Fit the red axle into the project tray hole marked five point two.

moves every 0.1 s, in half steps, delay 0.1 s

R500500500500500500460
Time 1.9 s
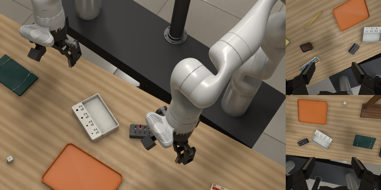C561 R453779429503600491410507543085e454693515 L529784369494600498448499585085e593691422

R506504498497498499460
R515510494495494498460
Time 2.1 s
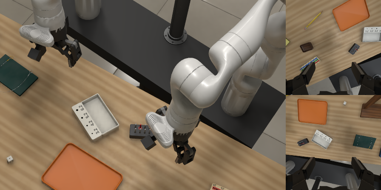C561 R453779429503599490410507543085e454693515 L529784369494600498448499585085e593691422

R530518488490488496460
R546528481484482493460
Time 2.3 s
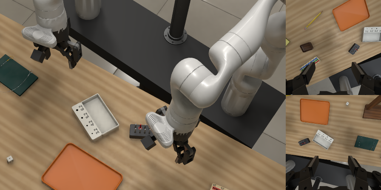C561 R456781428505599488409509540065e454692515 L529784369494600498448499585085e593691422

R559536480479478491460
R570542480477478490464
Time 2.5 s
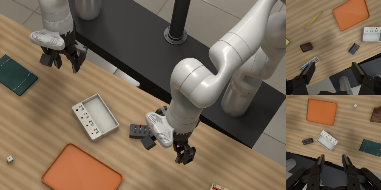C561 R461785426509598482406514532045e454692517 L529784369494600498448499585085e593691422

R573544483475478491500
R572544486474480494500
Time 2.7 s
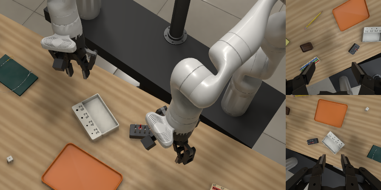C561 R469790423514596475405520522032e455692519 L529784369493600498448499585085e593691422

R566540488474484494500
R565540490476486495500
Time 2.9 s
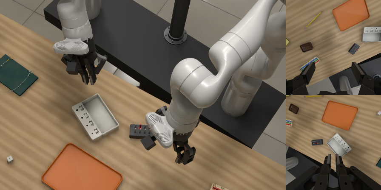C561 R477795422518593467404523513008e455691520 L529784369494600498448499585085e593691422

R558542493477488497500
R557542496478488498500
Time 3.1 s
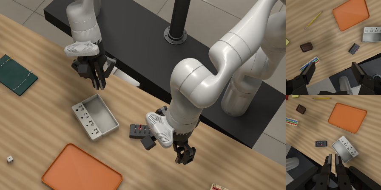C561 R484799421521589460404526506008e456691521 L529784369494600498448499585085e593691422

R550540497478490500500
R547538498477492503500
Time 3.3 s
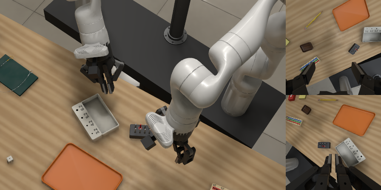C561 R490804420523586454403526500008e456691520 L529784369494600498448499585085e593691422

R543536500477492503500
R541534500480494504500
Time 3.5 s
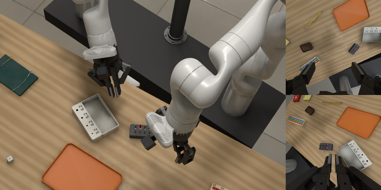C561 R494808420524582448403525495008e457691519 L529784369494600498448499585085e593691422

R533530502483496505500
R529528503485496506500
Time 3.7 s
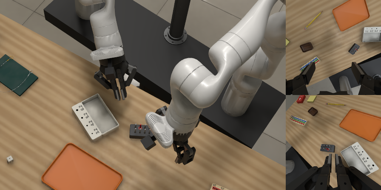C561 R499812420524579443403523491008e459692516 L529784369494600498448499585085e593691422

R525526503485496506500
R528524504483496507500
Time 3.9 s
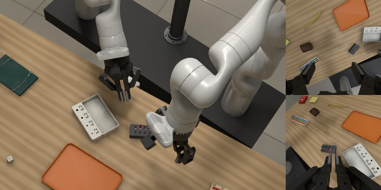C561 R502815420523576440403520488008e463692514 L529784369494600498448499585085e593691422

R525528503482496509500
R527532502481496512500e564516465
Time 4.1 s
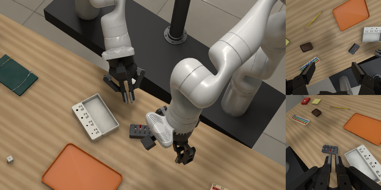C561 R505817420522573435402517486008e468693512 L529784369494600498448499585085e593691422

R523530503479498513500
R521528504481498512500
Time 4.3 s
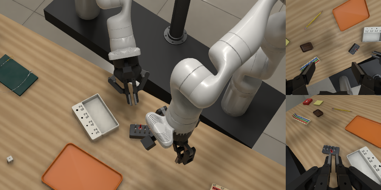C561 R507821420520569430402511483008e475694508 L529784369494600498448499585085e593691422

R519524503483498511500
R513518501487498510500
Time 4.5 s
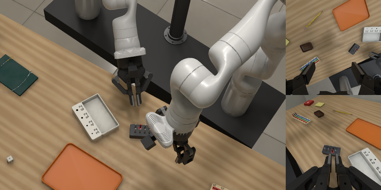C561 R510824421518565426402505481008e482697504 L529784369494600498448499585085e593691422

R507512501492498508500
hold
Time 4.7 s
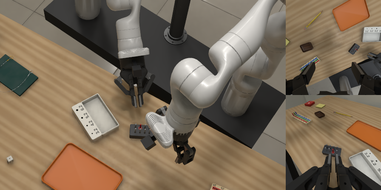C561 R511825421516562423402501481008e487699501 L529784369494600498448499585085e593691422

R503502501498500501500
hold
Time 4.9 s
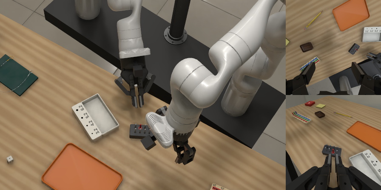C561 R511826421516562423402500480008e489700500 L529784369494600498448499585085e593691422

hold
R501504491
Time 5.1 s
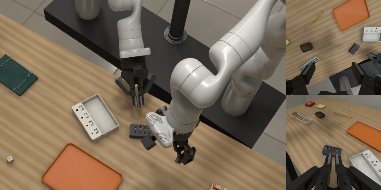C561 R511826421515561423402500480008e490700500 L529784369494600498448499585085e593691422

R503508481
R506512472
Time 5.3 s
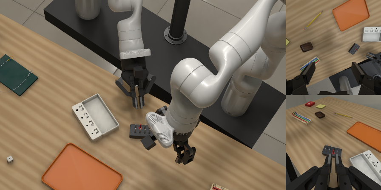C561 R511826420515561423402500480008e490701499 L529784369493600498448499585085e593691422

R508514466
R507518465498500501500
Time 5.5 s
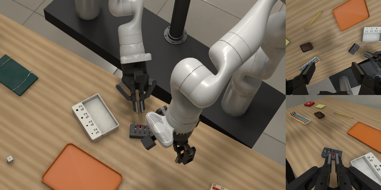C561 R512828416515561423402500480008e490702497 L529784369493600498448499585085e593691422

R506518467497500499500
R505518476
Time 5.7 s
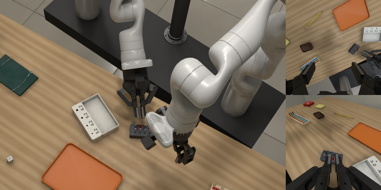C561 R513830412515561422402500480008e492704493 L529784369493600498448499585085e593691422

R504518483
R503518490
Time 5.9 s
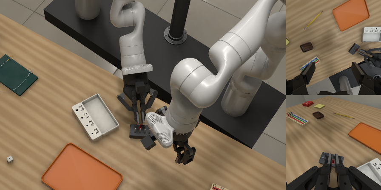C561 R513832410516561422402500480008e493706490 L529784369493600498448499585085e593691422

R500516494
R502510499
